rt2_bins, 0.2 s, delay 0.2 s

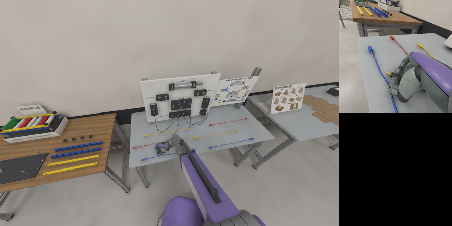R 457 376 -4, -42 17 -89, 38 92 0, 0, tips 19 35 104, 19 58 104, 7 32 76, -8 29 69, -16 30 60. Base. Camera 35 189 920, 70 15 -70, 21 -98 0

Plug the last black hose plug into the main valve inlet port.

0 133 126 145 127 129 108 254 127 125 130 127 131 130 128 128 127 128 128 127 128 129 127 128 128 128
